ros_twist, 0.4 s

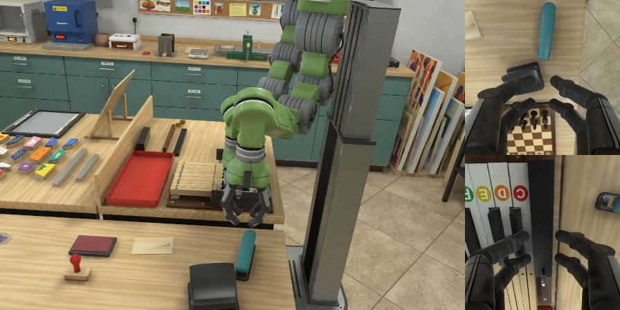R 294 307 66, -1 0 -100, -1 100 0, 35, tips 19 -25 146, 18 25 146, -18 26 146, -18 -25 146. L 264 585 172, 0 0 -100, -100 10 0, 18, tips 19 17 147, 18 -17 146, -18 -17 146, -18 17 146. Base. Camera 303 1294 677, 0 -90 -45, -100 -2 6

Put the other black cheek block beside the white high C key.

right_twist: {linear: {x: 0.008, y: -0.011, z: 0.041}, angular: {x: 0.00, y: 0.00, z: 0.00}}
right_gripper: {position: 0.036}
right_thumb: {thumb_x: -0.002, thumb_y: 0.002, thumb_z: -0.001}
right_index: {index_x: 0.000, index_y: 0.003, index_z: 0.001}
right_middle: {middle_x: 0.000, middle_y: 0.000, middle_z: 0.000}
right_ring: {ring_x: 0.000, ring_y: 0.000, ring_z: 0.000}
left_twist: {linear: {x: 0.000, y: 0.000, z: 0.000}, angular: {x: 0.00, y: 0.00, z: 0.00}}
left_gripper: {position: 0.018}
left_thumb: {thumb_x: 0.000, thumb_y: 0.000, thumb_z: 0.000}
left_index: {index_x: 0.000, index_y: 0.000, index_z: 0.000}
left_middle: {middle_x: 0.000, middle_y: 0.000, middle_z: 0.000}
left_ring: {ring_x: 0.000, ring_y: 0.000, ring_z: 0.000}
cmd_vel: {linear: {x: 0.000, y: 0.000}, angular: {z: 0.000}}
